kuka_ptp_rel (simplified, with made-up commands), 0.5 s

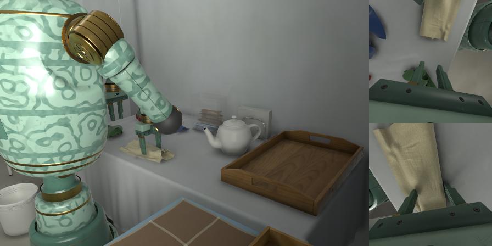R joints 42 9 -68 89 74 -115 15, 384 -8 17, 0 1 -100, 100 -1 0, 69. L joints 52 47 -67 123 98 -117 18, 363 189 124, 0 0 -100, -100 0 0, 31. Torso joints 346. Base. Camera -334 -904 495, 68 66 -31, 68 -73 -5

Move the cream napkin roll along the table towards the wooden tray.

R: PTP_REL {A1 0.10, A2 0.00, A3 0.07, A4 -0.07, A5 0.24, A6 -0.12, A7 -0.04}
R: GRIP(62.8)
